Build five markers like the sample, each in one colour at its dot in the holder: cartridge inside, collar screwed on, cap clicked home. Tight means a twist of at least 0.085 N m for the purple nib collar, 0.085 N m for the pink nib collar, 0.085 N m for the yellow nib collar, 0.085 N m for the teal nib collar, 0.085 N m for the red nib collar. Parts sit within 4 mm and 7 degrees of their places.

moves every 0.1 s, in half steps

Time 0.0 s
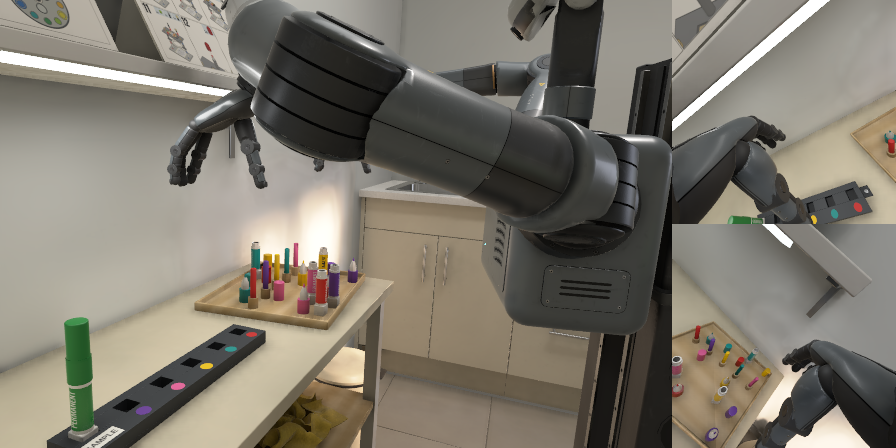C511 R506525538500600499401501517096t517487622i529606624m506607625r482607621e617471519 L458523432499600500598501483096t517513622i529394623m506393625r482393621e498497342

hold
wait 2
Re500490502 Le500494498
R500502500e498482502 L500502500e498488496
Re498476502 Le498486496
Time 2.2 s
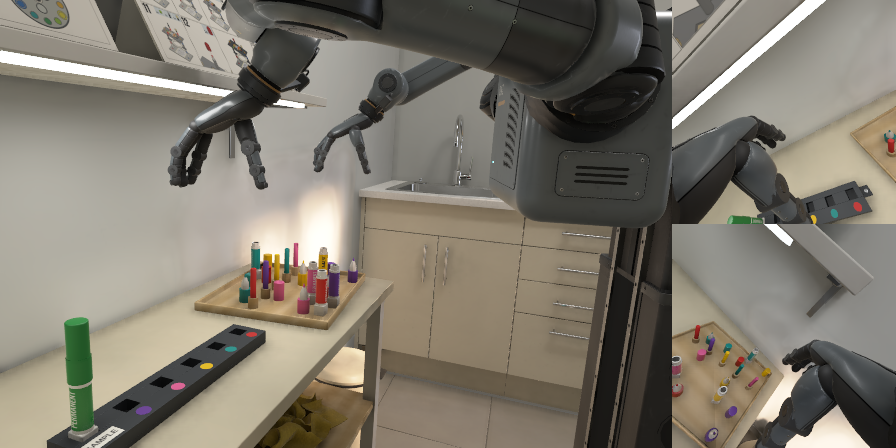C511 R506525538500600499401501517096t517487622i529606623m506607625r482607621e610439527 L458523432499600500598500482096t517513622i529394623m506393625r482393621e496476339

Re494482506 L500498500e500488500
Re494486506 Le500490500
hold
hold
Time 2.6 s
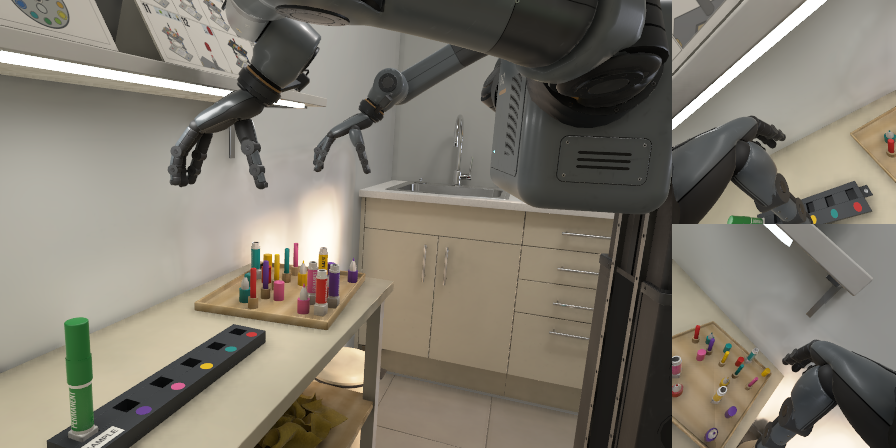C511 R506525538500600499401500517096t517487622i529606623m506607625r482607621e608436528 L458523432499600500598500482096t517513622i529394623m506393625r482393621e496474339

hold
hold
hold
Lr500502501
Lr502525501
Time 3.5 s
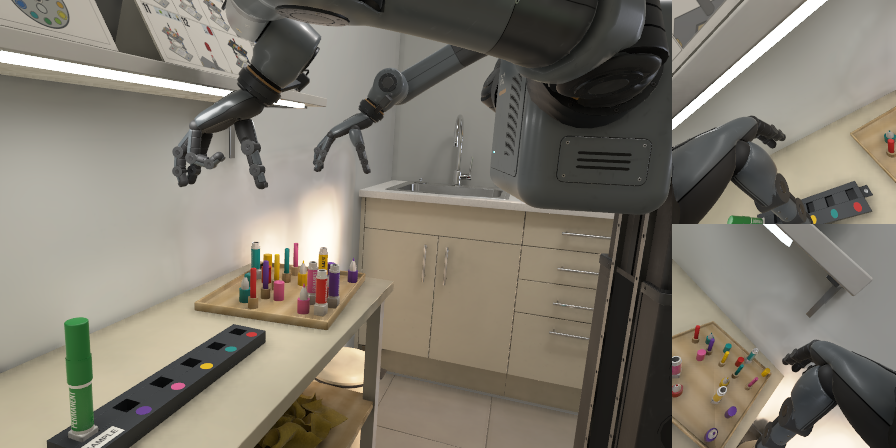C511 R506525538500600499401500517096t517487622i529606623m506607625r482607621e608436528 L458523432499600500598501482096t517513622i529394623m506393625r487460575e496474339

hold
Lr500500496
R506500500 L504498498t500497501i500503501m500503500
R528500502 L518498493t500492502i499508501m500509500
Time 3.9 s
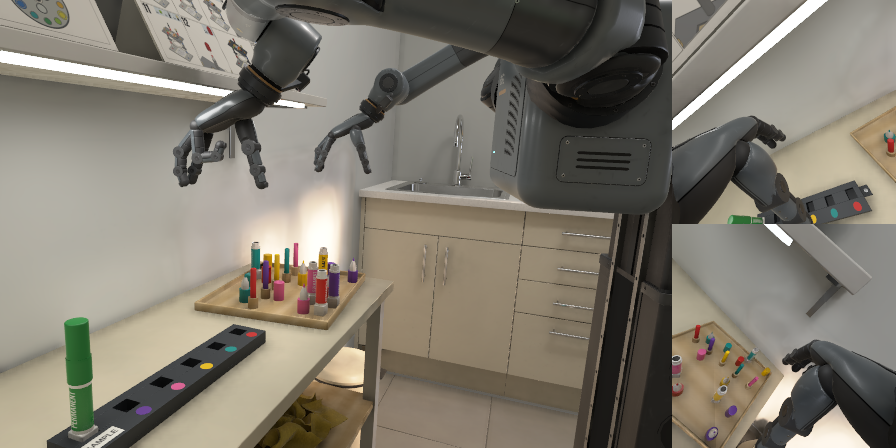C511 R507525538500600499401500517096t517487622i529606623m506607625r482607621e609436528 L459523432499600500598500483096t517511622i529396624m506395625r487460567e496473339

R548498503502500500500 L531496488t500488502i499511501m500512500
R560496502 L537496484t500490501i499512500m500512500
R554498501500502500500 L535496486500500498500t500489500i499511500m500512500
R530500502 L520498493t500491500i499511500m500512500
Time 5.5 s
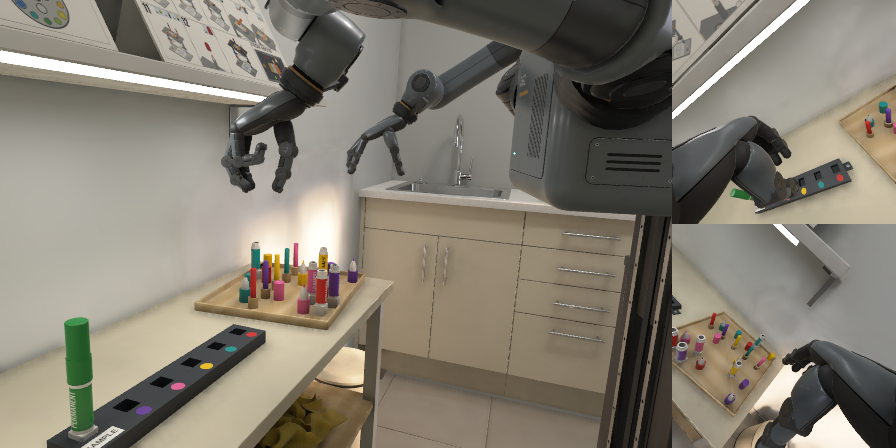C511 R530525537501600500402501518096t517487622i529606623m506607625r482607621e629436519 L477523427501600500598499482030t517476623i526429625m506430624r487460566e508472334

B450500499
B455500499
B466500500
B483500500
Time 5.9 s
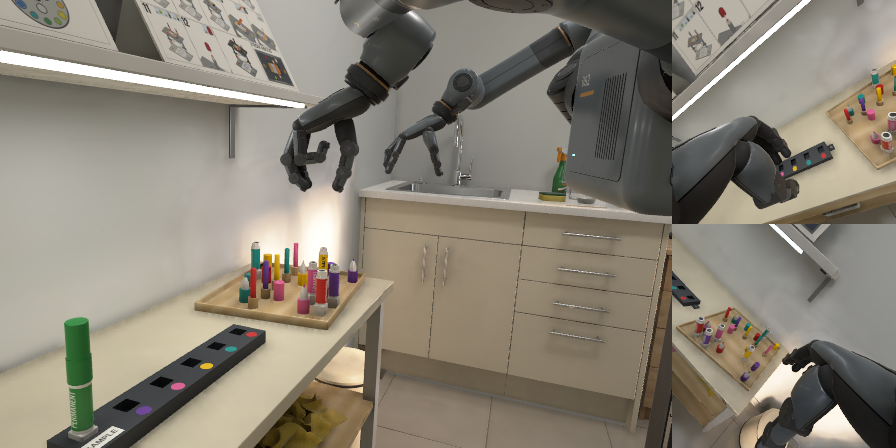C511 R550524534500600500402500518096t517487622i529606623m506607625r482607621e648436515 L497522424500600500598500482031t517477624i526429625m506429624r487460566e526472330

B496500496
B501500486
B501500471
R506500502e506506504 L504498502 B500500457
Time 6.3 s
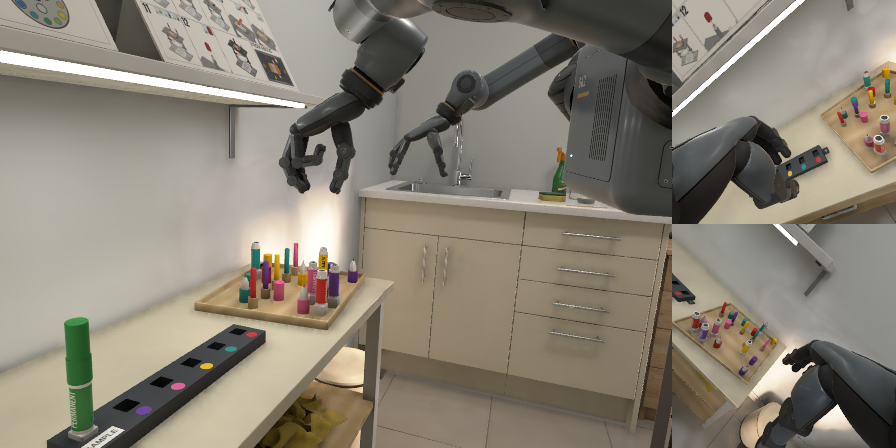C511 R554525538501600500403501523096t517487622i529606623m506607625r482607621e653436514 L495523431501600500597499477031t517477624i526429625m506429624r487460566e524472334

Re508506505 B500500446
L506498504 B500500438
R500500502 B500500432
B500500428
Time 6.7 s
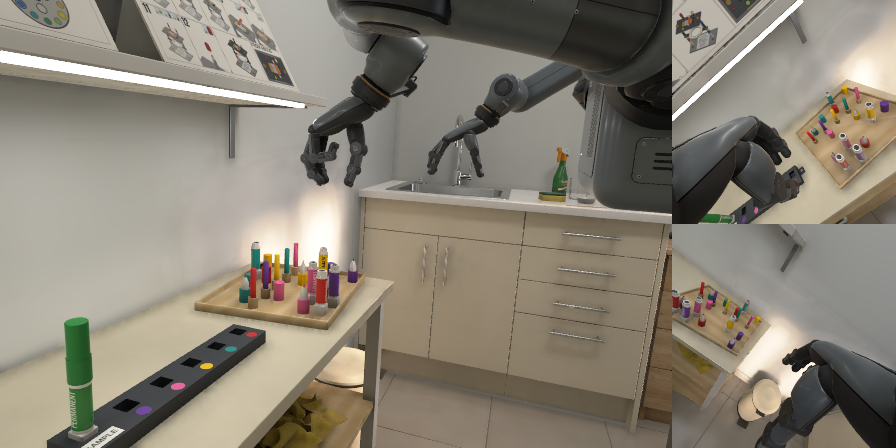C511 R581525549500600500409500542096t517487622i529606623m506607625r482607621e671437507 L502522456500600500591500459031t517477624i526429625m506429624r487460566e511472354

B500500425
B500500425
B500500429
B500500434
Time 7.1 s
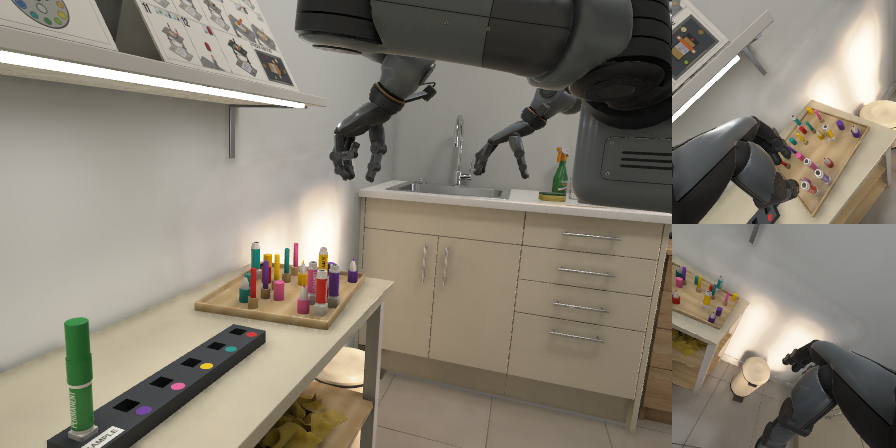C511 R608525555500600500419500559096t517487622i529606623m506607625r482607621e691437494 L513522479500600500581500442031t517477624i526429625m506429624r487460566e501472380

B500500441
B500500452
B500500463
R498500498 B500500476
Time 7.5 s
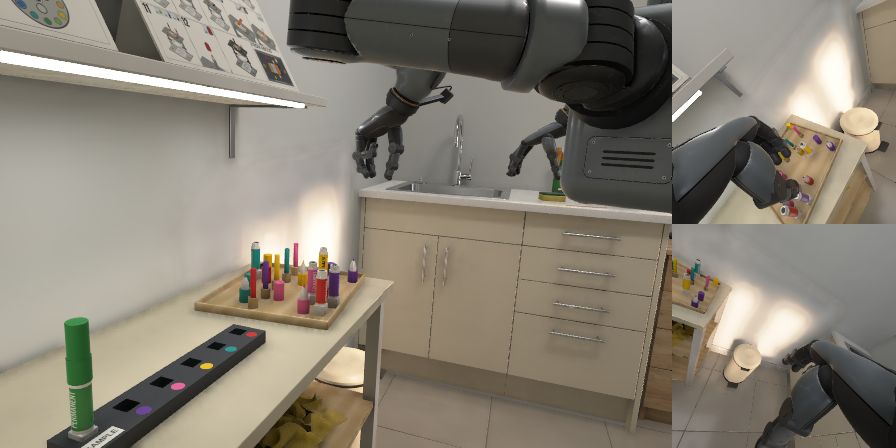C511 R631525555500600500430500571096t517487622i529606623m506607625r482607621e702437483 L525522496500600500571500429031t517477624i526429625m506429624r487460566e497472399

L498500498 B500500489
R496500500 L496500496
hold
hold
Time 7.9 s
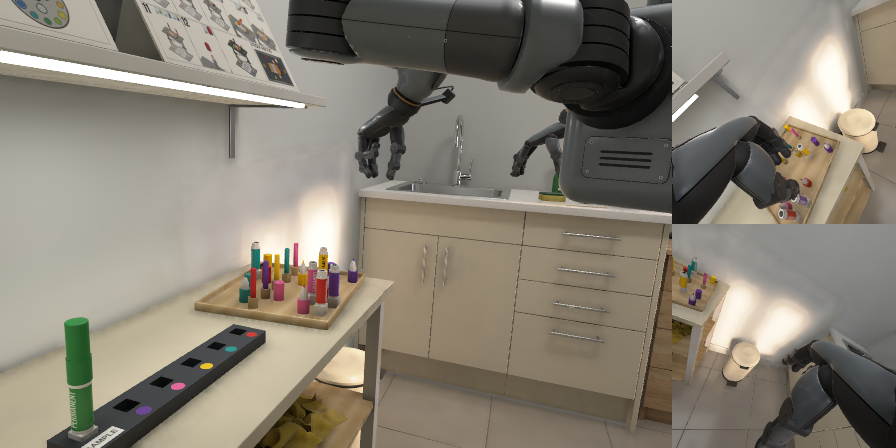C511 R632525555500600500430500572096t517487622i529606623m506607625r482607621e703437482 L525522496500600500570500428031t517477624i526429625m506429624r487460566e497472401

hold
hold
hold
L502502500500500498500
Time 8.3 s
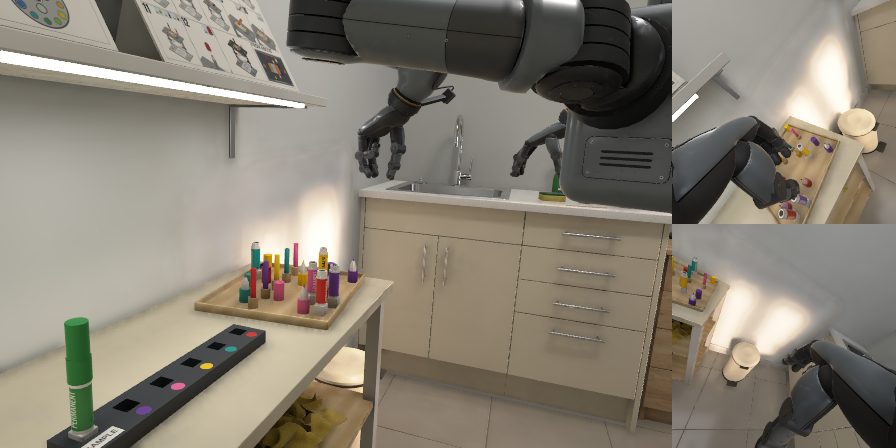C511 R632525555500600500430500572096t517487622i529606623m506607625r482607621e703437482 L525522496500600500570500429031t517477624i526429625m506429624r487460566e497472401

L510506501503500492500
L522510503505498484500
L536516504506496476500e498510496
L550520505506494466500e498510496
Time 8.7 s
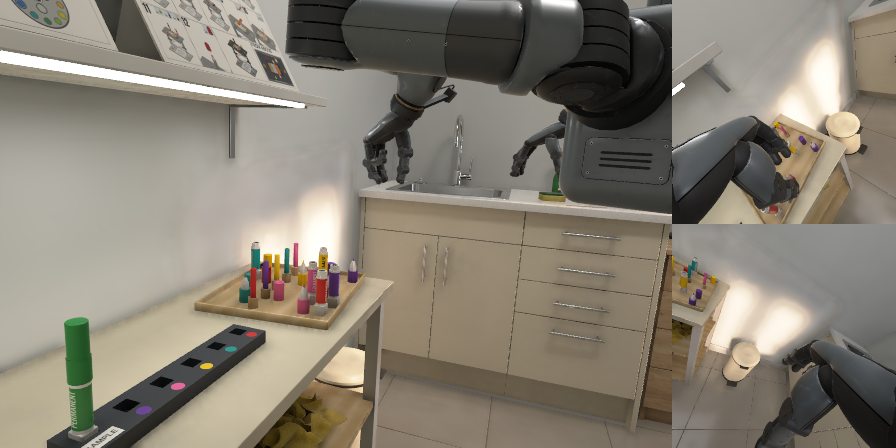C511 R632525555500600500430500572096t517487622i529606623m506607625r482607621e703437482 L532525497514599503571492430031t517477624i526429625m506429624r487460566e496474401

L562520508509492456500e498520496
L574520509511488447500e498528494
L584514509512484437500e497532488
L589502512511478427500e499538488
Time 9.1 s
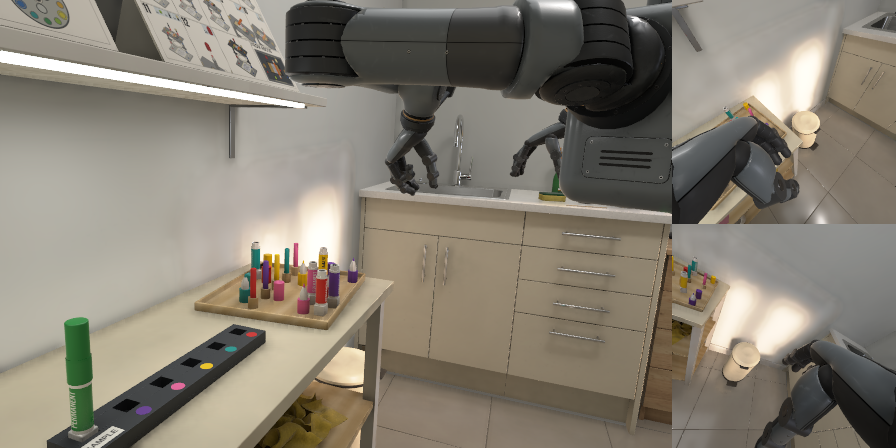C511 R632525555500600500430500572096t517487622i529606623m506607625r482607621e703436482 L550528499553584514569467436031t517477624i526429625m506429624r487460566e496479400

L591488514507472416500e499538486
L587476518506464406500e501542484
L573462523503458398500e503548480
L554448528497450390500e505550478
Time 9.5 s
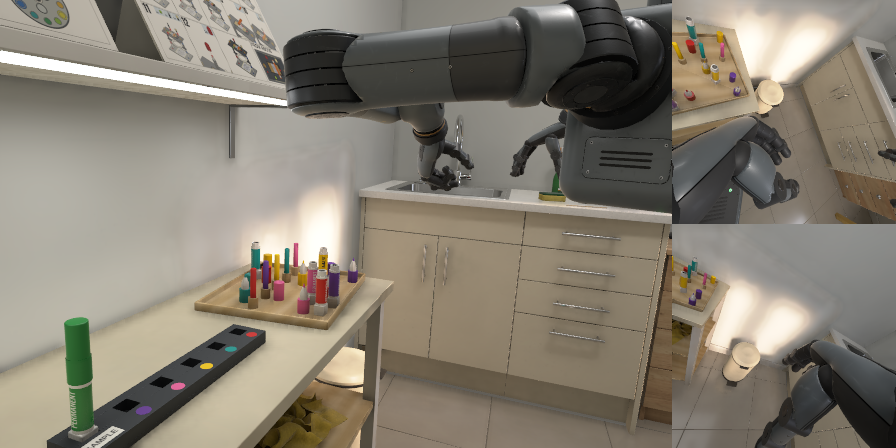C511 R632525555500600500430500572096t517487622i529606623m506607625r482607621e703437482 L567522504586538533551431449032t517477624i526429625m506429624r487460566e496488397

L526440534491444385500e506550474
L496438538486440377500e510556473
L473436542478438366500e516566477
L461434542475444362500e521576483
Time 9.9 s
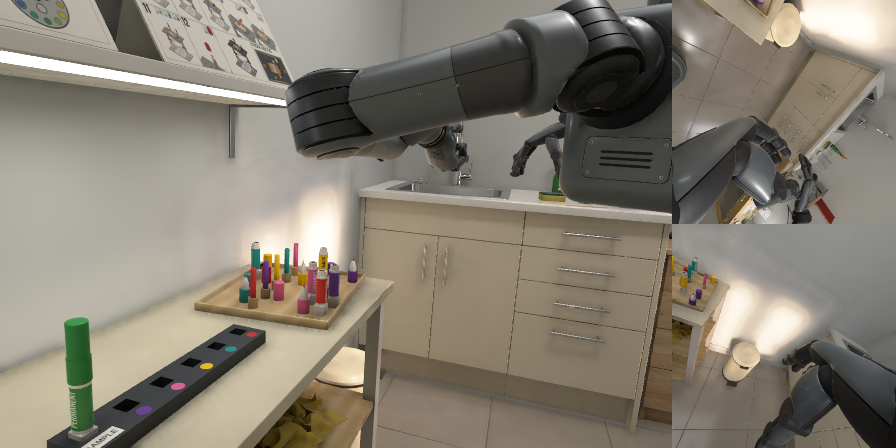C511 R632525555500600500430500572096t517487622i529606623m506607625r482607621e703437482 L566504515556463574477407471032t517477624i526429625m506429624r487460566e498500392

L452440537475452360500e531586490
L436460534473456360500
L418490529467458360500
L409524520463460359500
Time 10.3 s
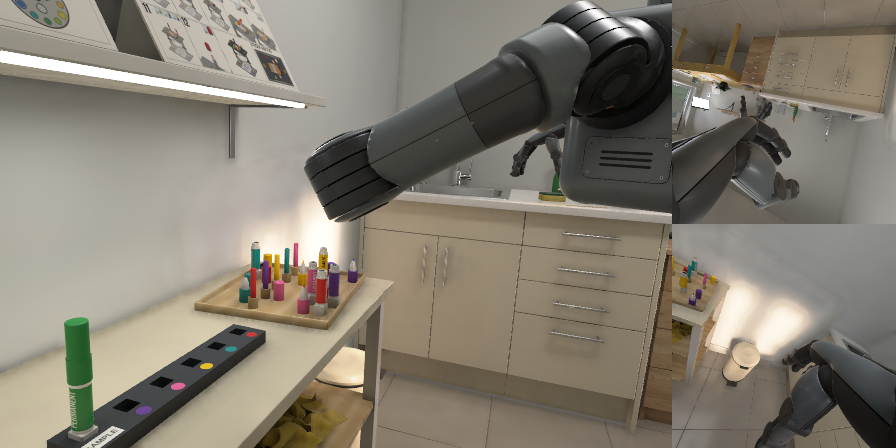C511 R632525555500600500430500572096t517487622i529606623m506607625r482607621e703437482 L549497523482464591412463468032t517477624i526429625m506429624r487460566e506517390

L411560512459462361500e559586482
L422592501457462361500
L433612486455460365500
L436606470454456379500e558556476
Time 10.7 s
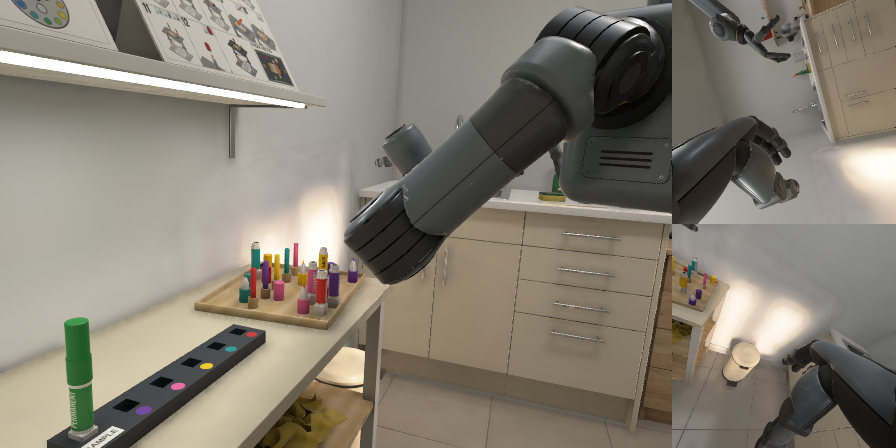C511 R632525555500600500430500572096t517487622i529606623m506607625r482607621e703437482 L530520521452534581428538442032t517477624i526429625m506429624r487460566e518533386

L441582456458454407500e541536481
L445562446460454429500
L452550439464454440500
L464546436465458446500
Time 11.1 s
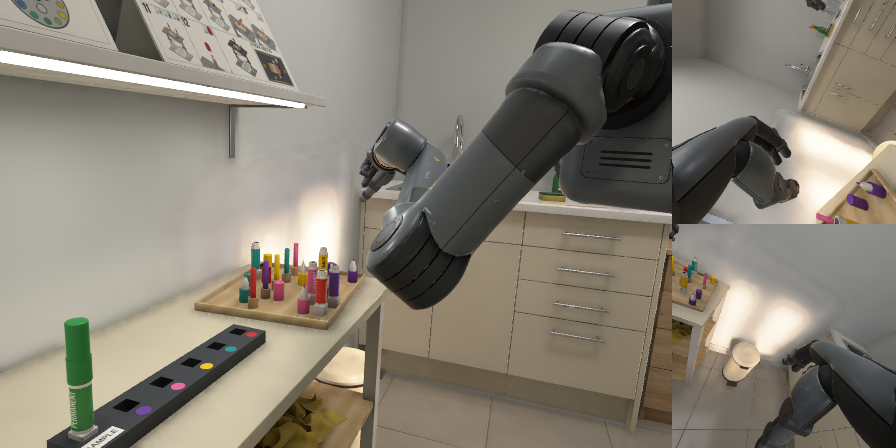C511 R632525555500600500430500572096t517487622i529606623m506607625r482607621e703437482 L519535508461578549477544413032t517477624i526429625m506429624r487460566e525539381

L474544434467460452500
L482538435469462456500
L488532437470466460500
L494528439472470466500
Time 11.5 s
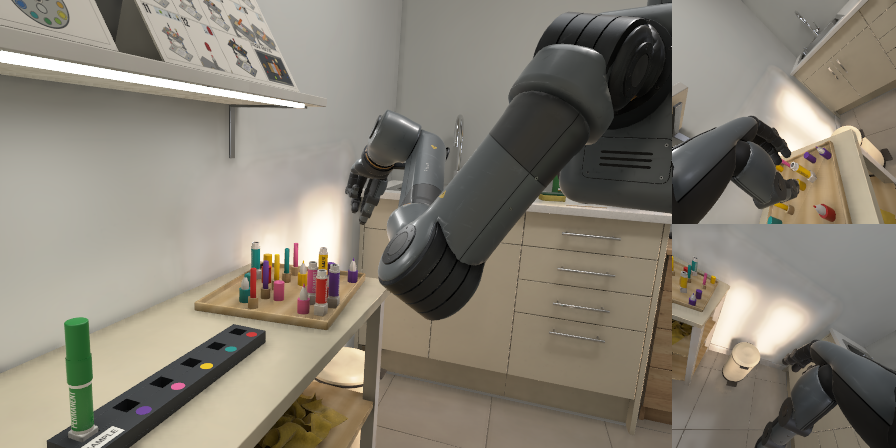C511 R632525555500600500430500572096t517487622i529606623m506607625r482607621e703437482 L517544493480596522512525404032t517477624i526429625m506429624r487460566e528541378

L500522444476474472500
L501518448478476475500
L501512456481480481500
L502510464485484485500
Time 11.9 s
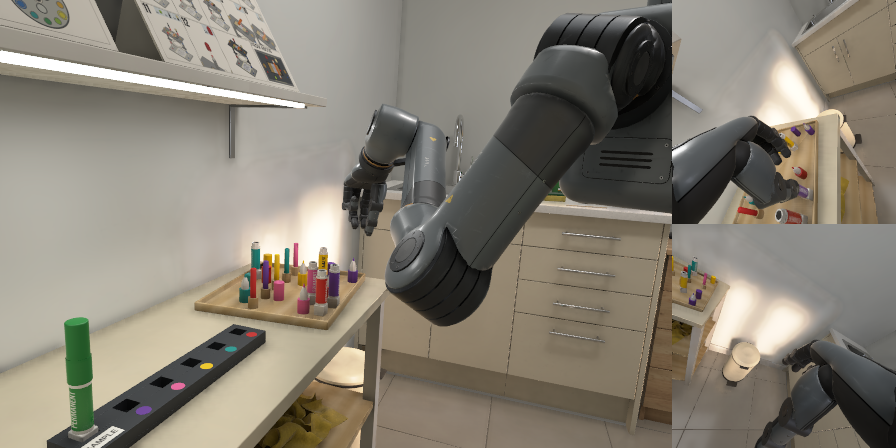C511 R632525555500600500430500572096t517487622i529606623m506607625r482607621e703437482 L517548482495600505531506405032t517477624i526429625m506429624r487460566e530542376

L502508474489488487500
L501504482493492492500
L501502490
L500500498498498500500
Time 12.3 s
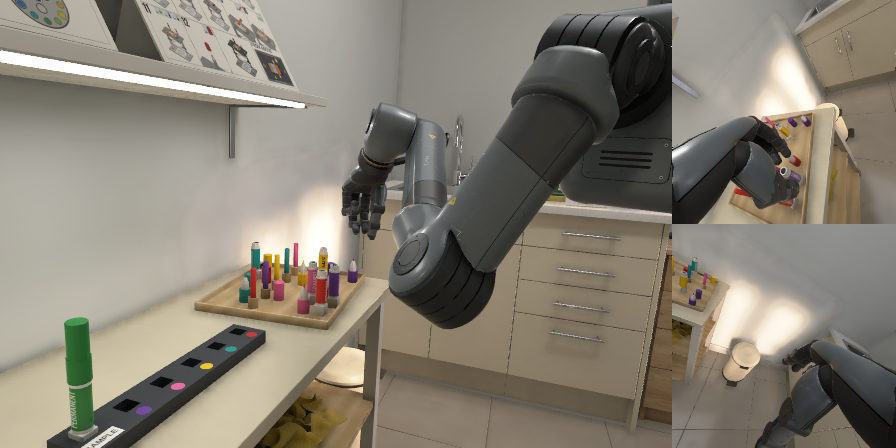C511 R632525555500600500430500572096t517487622i529606623m506607625r482607621e703437482 L518549479500600501536501407032t517477624i526429625m506429624r487460566e530542375

L500500500
hold
hold
B502500500
B512500500
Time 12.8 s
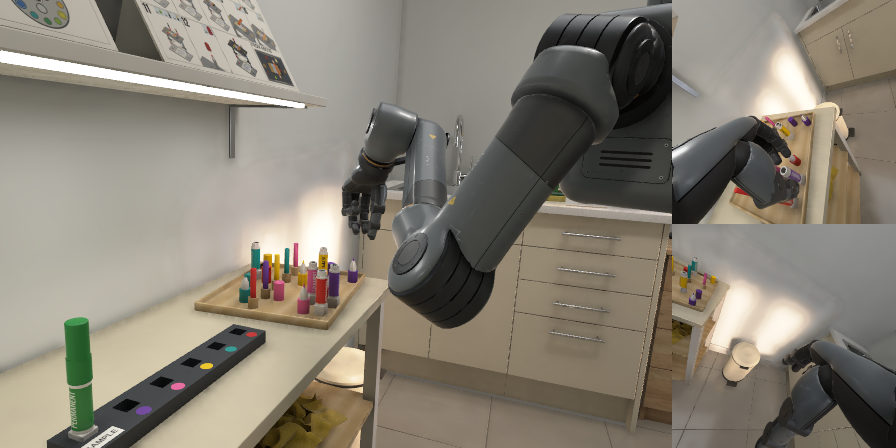C511 R632525555500600500430500572096t517487622i529606623m506607625r482607621e703437482 L518549479500600500537500407032t517477624i526429625m506429624r487460566e530542376

B527500500
B541500500
B548500500
B547500500
